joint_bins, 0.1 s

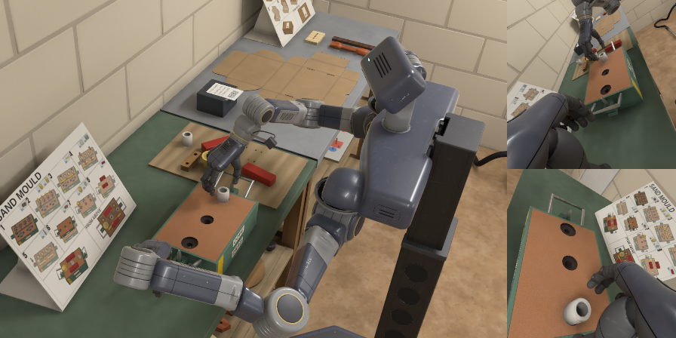R joints 18 71 -65 99 65 -79 11, 451 53 994, 0 0 -100, 49 87 0, 67, tips 15 6 124, 24 88 126, 6 88 125, -10 40 64, -22 39 57. L joints 83 85 -62 60 121 -109 -79, 391 479 1062, 6 -17 -98, -35 92 -17, 62, tips 15 -8 125, 21 -85 126, 4 -85 126, -13 -86 122, -28 -87 109. Torso joints 551. Base. Camera -123 1276 2109, 29 -73 -61, -91 -42 7

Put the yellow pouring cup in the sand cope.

135 127 130 127 128 126 125 186 128 128 128 128 128 128 128 128 128 128 128 129 128 128 128 128 128 128 128 128 128 128 165 128 128 128 128 128 128 128 128 128 128 128 128 128 128 128 128 128 128 128
